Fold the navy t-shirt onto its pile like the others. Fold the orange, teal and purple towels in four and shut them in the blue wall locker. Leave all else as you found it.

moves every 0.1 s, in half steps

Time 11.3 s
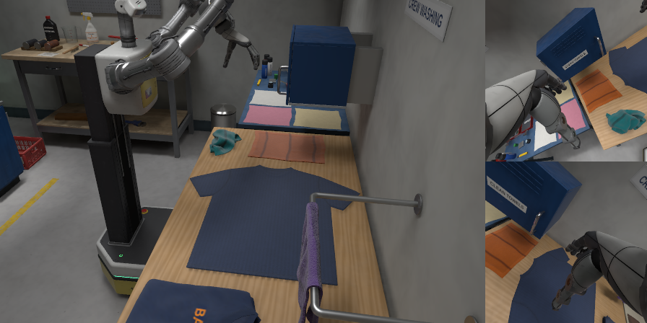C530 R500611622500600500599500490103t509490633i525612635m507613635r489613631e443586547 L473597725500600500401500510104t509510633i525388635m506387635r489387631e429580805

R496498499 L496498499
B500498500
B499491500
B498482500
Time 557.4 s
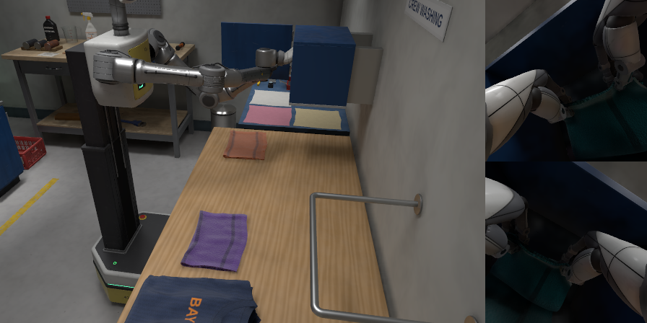C530 R584625671579562503562422489000t519550631i526566638m507564627r489547622e470619605 L589624700593531479468595496000t517460635i527445636m507443636r489448631e460678712

R514482495500500492500 L516482496500498494500t505462481
R508488494 L510488494t505462481
L503492497499500498500t505462481
R497496497500502498500 Lt505462482
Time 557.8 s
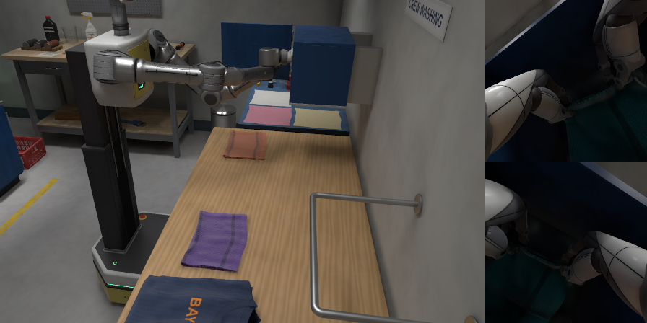C530 R587623671581559503559420489000t519550631i526566638m507564627r489547622e470618607 L592622699594528480471596495000t517460635i527445636m507443636r489448631e463675710

Lt505462482
Lt505462482
Lt505462482
Lt505462482
R495496497 Lt505462482
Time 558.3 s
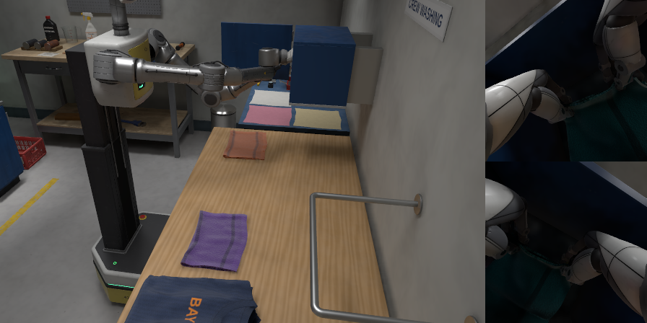C530 R587623671581559503558420489000t519550631i526566638m507564627r489547622e470618607 L592622699594527480471596495000t517460635i527445636m507443636r489448631e463675710

R493496496 Lt505462482
Re501494504 Lt505462482
Lt505462482
Lt505462482
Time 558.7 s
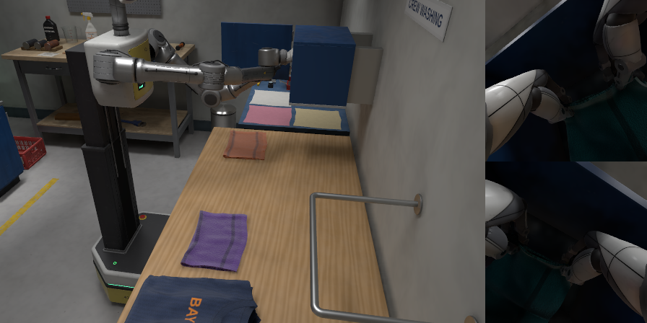C530 R587622671581559503558420489000t519550631i526566638m507564627r489547622e470617607 L592622699594527480471596495000t517460635i527445636m507443636r489448631e463675710

Lt505462482
Lt505462482
Lt505462482
Lt505462482
R499500498 L499498498t505462482
R503502497 L503500497t505462482
R509506496 L509506496t505462482
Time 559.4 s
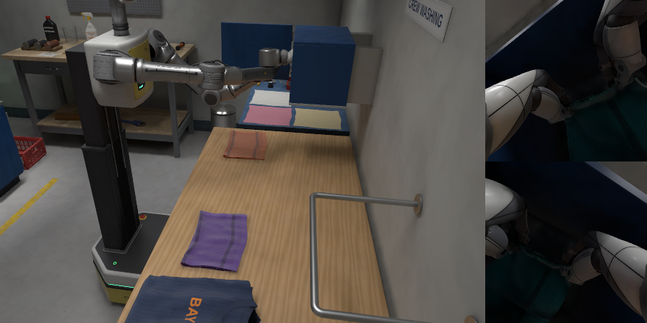C530 R588623671581559503558420489000t519550631i526566638m507564627r489547622e470617607 L593622699594527479471596495000t517460635i527445636m507443636r489448631e463675709

R516510494499500498500 L517510496500500498500t505462482
R516516496 L520516495t505462482
R514518495500500498500 L516520496500500498500t505462482
R505520495 L507522498t505462482
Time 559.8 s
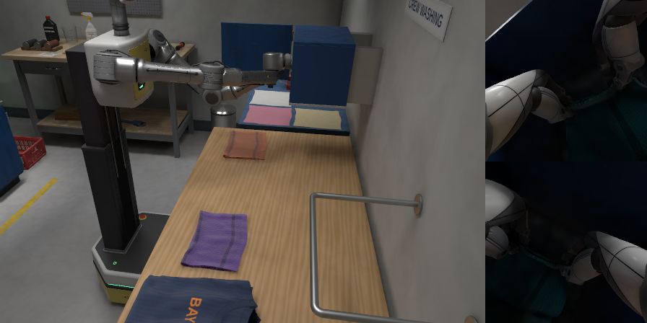C530 R592627670582558503558419489000t519550631i526566638m507564627r489547622e469619613 L597626699594526479472596495000t517460635i527445636m507443636r489448631e464673708

R495522495 L496522499t505462482
R484524498500500502500 L486524499501500502500t505462482
R478526499 L480524499t505462482
R473526499501500504500 L477524500501500504500t505462482
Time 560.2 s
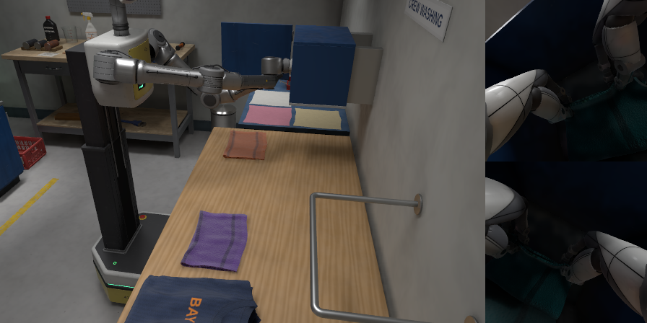C530 R590633670581559503559420489000t519550631i526566638m507564627r489547622e469622612 L595632699594528480471596495000t517460635i527445636m507443636r489448631e462676708

R473524501 L475524502t505462482
R473522499501500504500 L473522501501500504500t505462482
R471522501500498506500 L473522501501500504500t505461482
R471518501500498506500 L473518501500502506500t505461482
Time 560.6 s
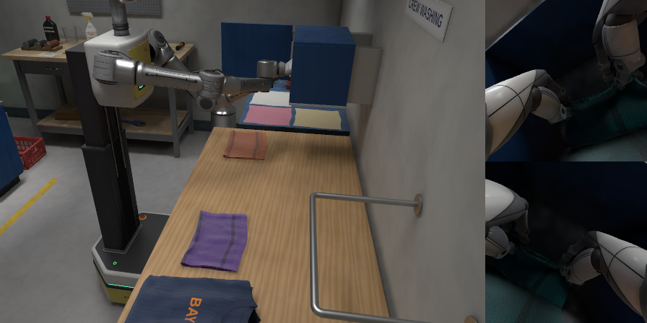C530 R585639671578562504562422489000t519550631i526566638m507564627r489547622e469626607 L590638700593531480467594496000t517460635i527445636m507443636r489448631e457681709

R471518499499500506500e499506487 L473518501500502506500t505461482
R471518501500500506500e500504490 L472516503501500504500t505461481
R471518501501500504500m499489493 L470518503501500504500t505461481
R471518501501500504500 L471518501502502507500t505461481
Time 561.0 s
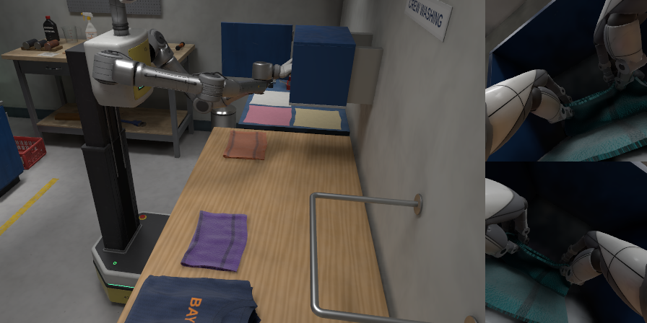C530 R579643672576565504565424489000t519550631i526566638m507564627r489547622e469627603 L584642700591535479463593497000t517460635i527445636m507443636r489448631e452685712

R473518501500500506500 L473518501502502507500t505461481
R473518501500500508500 L472518503500500506500t505461481
R473518501500498506500 L472518503501500504500t505461481
R473516499499498506500 L475516502501500504500t505461481
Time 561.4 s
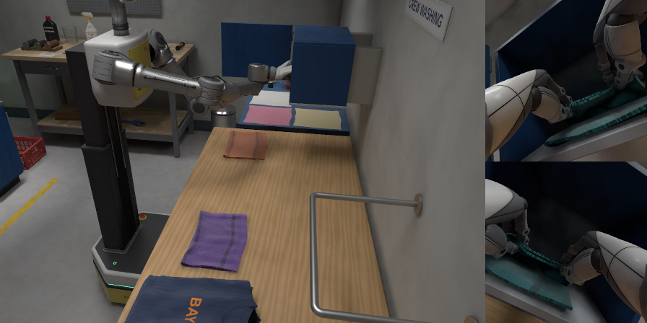C530 R574648673573568505568428490000t519549631i526566638m507564627r489547622e469630600 L579647701590539479459591497000t517460635i527445636m507443636r489448631e447689715

R475516500499500506500 L477512500501502504500t505461481
R482512499 L482510499501502504500t505461481
R487506501501500502500 L487506501501500502500t505461482
R492502500 L492502500t505461482
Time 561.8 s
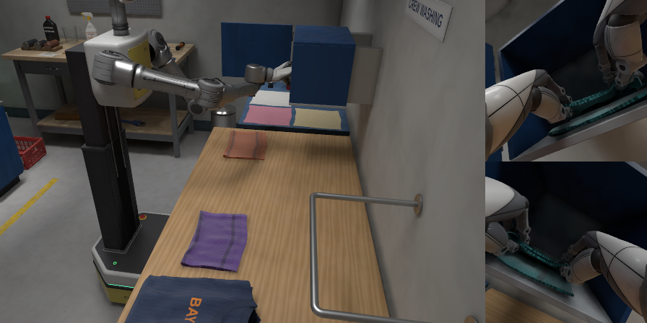C530 R570650673571570505570430490000t519549631i526566638m507564627r489547622e468632598 L576649702589542479457590498000t517460636i527445636m507443636r489448631e444691717

Lt505461481
Lt505461481
Lt505461481
Lt505461481
R497496497500500502500 L496498499501500502500t505461481
R495498497500500506500 L496498499500502506500t505461481
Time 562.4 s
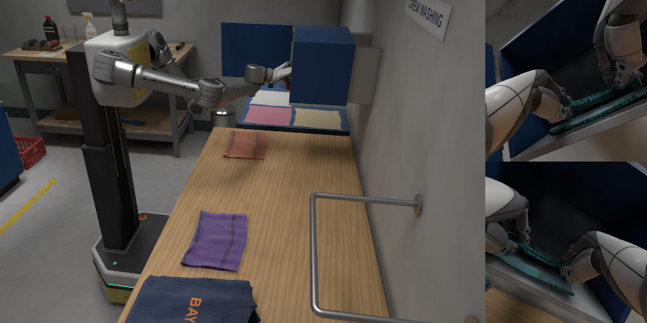C530 R570650673570571505571430490000t519549631i526566638m507564627r489547622e468632598 L576650702588542480457590499000t517460636i527445636m507443636r489448631e443691718

R494500499501498513500e504486501 L494498499501502513500t505461481
R492502498500498516500 L492496498504502517500t505461481
R492502498499498520500 L492498500505502520500t505461482
R492504498500498523500 L492500500505502522500t505461482
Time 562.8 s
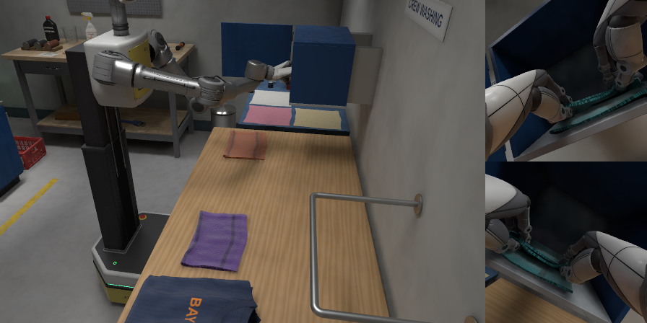C530 R569652673562578506579439491000t519549631i526566638m507563627r489547622e469629598 L575650702582553479446584501000t517460636i527445636m507443636r489448631e445689723

R494508499502498523500 L494504499505502522500t505461482
R495510497501498521500 L496506499505502522500t505461482
R497508497500498516500 L496504499503502519500t505461482
R497506497501498513500m499489494 L496504499503502513500t505461482
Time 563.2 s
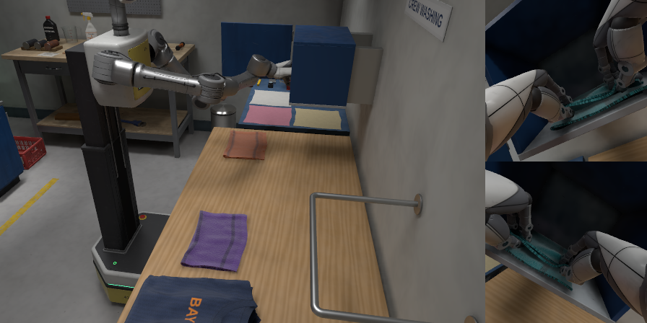C530 R568654673549587507587451492000t519549631i526566638m507563626r489547622e469627598 L574652702573565480434575504000t517460636i527445636m507443636r489448631e449686729

R499508498500500508500 L498504500502502509500t505461482m499513494
R503508497 L502504499t505461482
R507508498 L509504498t505461481
R509508496500500502500t503514494 L513504497500500500500t505461481
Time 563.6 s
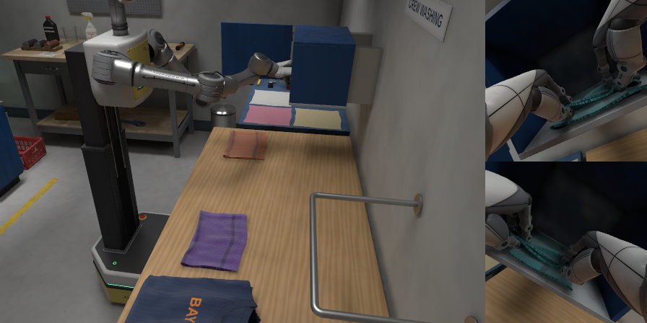C530 R569654674547588508588454492000t518549632i526566638m507562626r489547622e469626599 L574653702571568480431573505000t517460636i527445636m509443636r489448631e450684730

R516508494 L517504496t505461481
R520508493 L519504497t505461481
R520508495m498489493 L519504497t505461481
R518508494 L519502497t505461481
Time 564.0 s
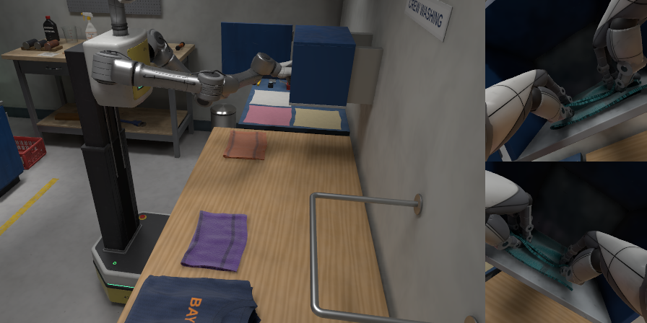C530 R572654673546588508589455492000t518548632i526566637m507562626r489547622e469625602 L577653701571568480432573505000t517460636i527445636m509443636r489448631e452683729

R518508494i498489496 L520504495t505461481
R518508494 L518504494t505461481
R516508494m500490493 L516504496t505461481
R512508493i498487496 L513504497t505461481
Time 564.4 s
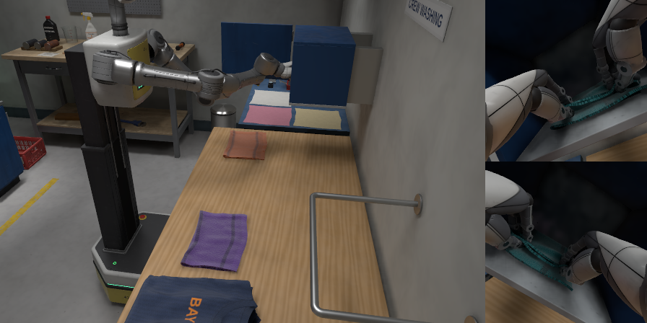C530 R576654673546588508589455492000t518548632i526566637m505560625r489547622e469625604 L581653701571568480431573505000t517460636i527445636m509443636r489448631e455681728

R508508494m500490494 Lt505461481
Lt505461481
L502504499t505461481
R501508496i497488496m501490494 Lt505461481
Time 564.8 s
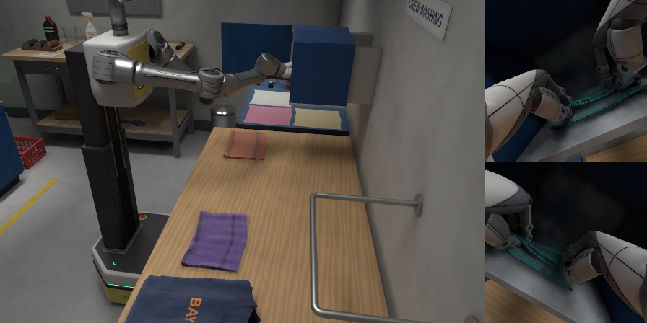C530 R576654672546588508589454492000t518548632i526565637m505560625r489547622e469625605 L582653701571568480432573505000t517460636i527445636m509443636r489448631e455680728

Lt505461481
R499502498e501492504 L499498498t505461481
R495492497 L496490499t505461481
R493488496 L494486500t505461481
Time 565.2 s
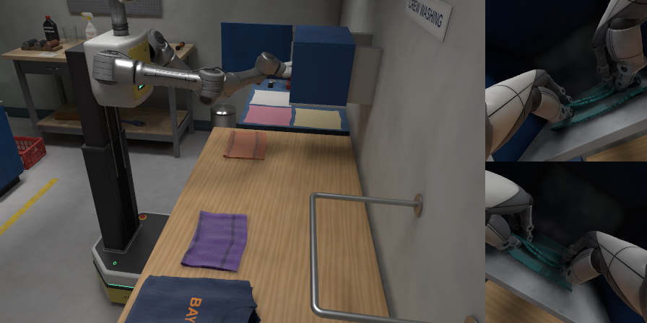C530 R576653672546589508589455492000t518548632i526565637m506560625r489547622e470623604 L582652701570568480431572505000t517460636i527445636m509444636r489448631e456680728

R488486497 L488486499t505461481
L488488499t505461481
R490494498 Lt505461481
Lt505461481
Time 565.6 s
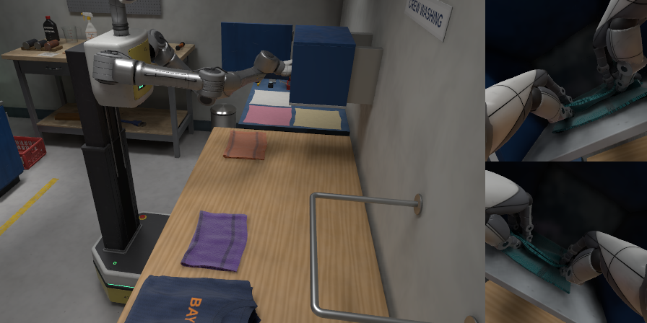C530 R575652672546589508589455492000t518548632i525565637m506560625r489547622e470623603 L581650701571568480431573505000t517460636i527445636m509444636r489448631e455680729

Lt505461481
R499498498t502510496i499491497m499492497r500505503 Lt505461481
R497496497t497483502i499503498m500507510r500515508 L496496499t504466485i494518492m497509495r500498500
R494492499t496476502i499507497m500513511r500520508 L494492499t501485493i497502498m498498497r500492500
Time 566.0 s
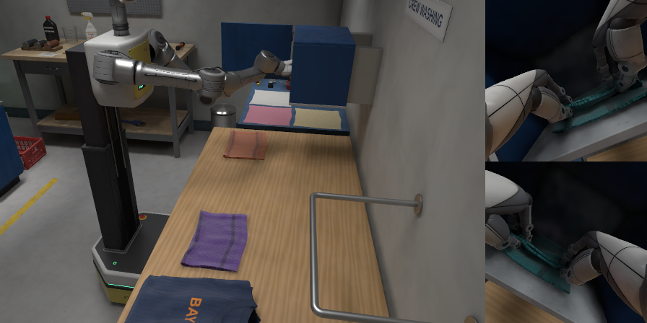C530 R575652672546589507589455492007t517540633i525565635m506561631r489557628e470622603 L581650701571568480431573505000t517460636i526445636m507443636r489447631e455680729

R492490498t496473501i499512498m501521511r500521506 L494490500t499506498i500487500m499485500r500478502
R492490498t498488501i500509500m500512504r500512502 L492490498t498513499i500483499m500487499r500483501
R490492498i500503501m500503499r500507501 L490490498t497516500i499483499m500485500r500491499
R490490500t500501500m500497498 L490490498t498510500i499490499m500493499r500496499
